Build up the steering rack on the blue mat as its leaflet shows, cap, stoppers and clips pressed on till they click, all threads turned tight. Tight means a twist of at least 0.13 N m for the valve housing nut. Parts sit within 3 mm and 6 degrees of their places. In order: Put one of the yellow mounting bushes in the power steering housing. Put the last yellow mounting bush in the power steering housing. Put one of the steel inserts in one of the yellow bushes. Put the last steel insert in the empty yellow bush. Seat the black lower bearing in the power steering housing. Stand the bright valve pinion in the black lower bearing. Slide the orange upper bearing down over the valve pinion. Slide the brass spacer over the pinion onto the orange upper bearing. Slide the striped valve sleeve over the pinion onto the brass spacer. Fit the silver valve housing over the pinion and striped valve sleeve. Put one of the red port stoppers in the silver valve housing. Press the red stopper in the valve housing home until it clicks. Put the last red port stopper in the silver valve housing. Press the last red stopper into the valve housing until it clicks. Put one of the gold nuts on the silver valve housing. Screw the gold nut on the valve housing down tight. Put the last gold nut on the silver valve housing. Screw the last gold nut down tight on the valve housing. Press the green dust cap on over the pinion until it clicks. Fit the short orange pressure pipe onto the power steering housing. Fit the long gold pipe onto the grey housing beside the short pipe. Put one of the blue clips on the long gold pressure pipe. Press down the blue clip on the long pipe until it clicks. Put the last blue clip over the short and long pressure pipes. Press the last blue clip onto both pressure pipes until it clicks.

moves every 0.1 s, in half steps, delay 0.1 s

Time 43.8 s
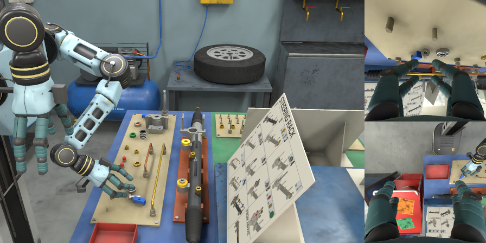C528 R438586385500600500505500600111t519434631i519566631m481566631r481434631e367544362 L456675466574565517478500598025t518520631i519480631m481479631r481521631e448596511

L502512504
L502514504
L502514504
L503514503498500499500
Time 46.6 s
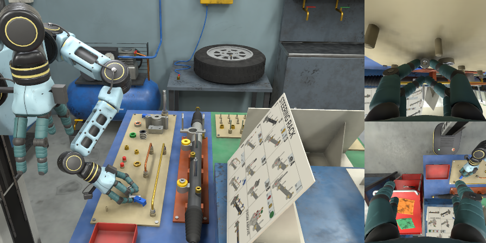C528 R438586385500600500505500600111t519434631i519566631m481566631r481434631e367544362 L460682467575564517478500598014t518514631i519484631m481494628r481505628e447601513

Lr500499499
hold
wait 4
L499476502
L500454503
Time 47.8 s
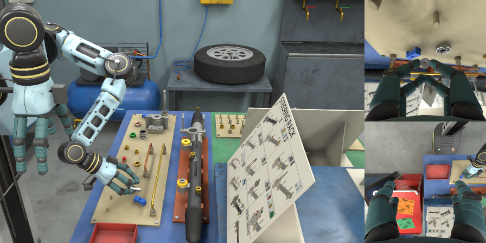C528 R438586385500600500505500600111t519434631i519566631m481566631r481434631e367544362 L461673469572567520472501596015t518515631i519484631m481493628r481507628e449597516

L530456542491458524500t500488495i500519492m500509496r500491496e519484559
L532464546488458524500t500487494i500522490m500510495r500489495
L534468548487456523500t500489495i500520491m500508496r500491496
L532472549485456522500t500493498i500513495m500501499r500498499
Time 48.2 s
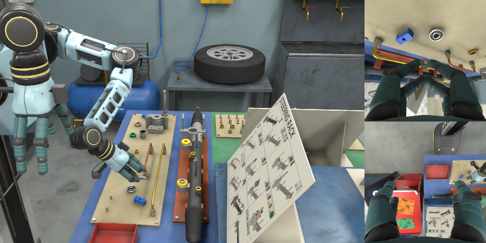C528 R438586385500600500505500600111t519434631i519566631m481566631r481434631e367544362 L466667475557577530452500588014t518514630i519484631m481494628r481505627e453593525

L531474548484456520500t500494499i500512496r500499500
L531476548484454520500m500501500
L531478548481454521500t500493498
L530480549479454519500i500511496
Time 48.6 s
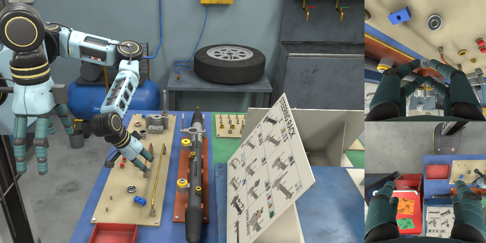C528 R438586385500600500505500600111t519434631i519566631m481566631r481434631e367544362 L471663483539585535432501574015t518515631i519484631m481492628r481506628e454591534

L528482551479456517500
L528484551479456517500
L528484551477456515500
L528486551476454514500
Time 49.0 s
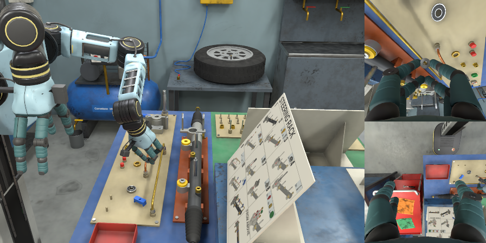C528 R438586385500600500505500600111t519434631i519566631m481566631r481434631e367544362 L475661490522592532417500555015t518515631i519484631m481492628r481506628e454591545

L527486550476454511500
L526488551474454510500
L524488550475456508500
L524490550474456507500
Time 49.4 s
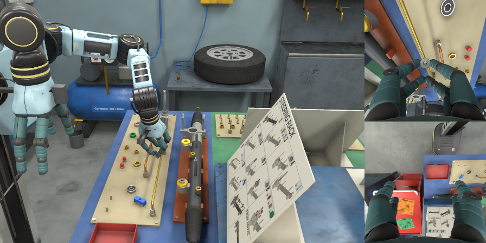C528 R438586385500600500505500600111t519434631i519566631m481566631r481434631e367544362 L479659497509597523406500533015t518515631i519484631m481492629r481506628e452591555

L524490550472456506500
L522490549472454503500
L522492549472454503500
L522492549472454500500
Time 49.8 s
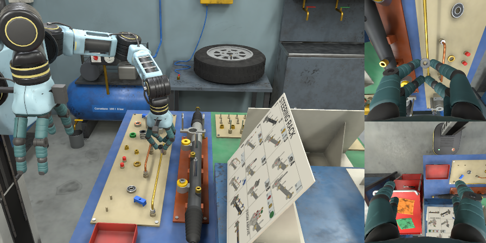C528 R438586385500600500505500600111t519434631i519566631m481566631r481434631e367544362 L483657504501600510400500509015t518515631i519484631m481492629r481506628e449591565

L521494548473456499500
L521494548473456496500
L519496546473456496500t500491497i500512496m500503499r500497499
L521496545472454493500t500492497i500511496m500502499r500498499
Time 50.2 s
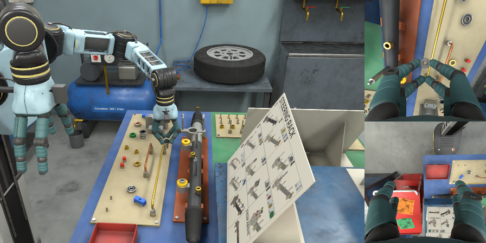C528 R438586385500600500505500600111t519434631i519566631m481566631r481434631e367544362 L487657511501600495401500485015t518515631i519484631m481492629r481506628e443592575

L521496545473454492500
L519498543472454490500
L520498542473454489500t500493497
L520500542474454487500
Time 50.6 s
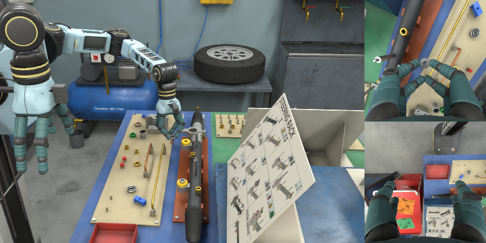C528 R438586385500600500505500600111t519434631i519566631m481566631r481434631e367544362 L490656517508598481408500461015t518515631i519484631m481493628r481506628e436592584

L521502540476456486500
L520504539477456484500
L520506539478456482500
L518508538479454481500
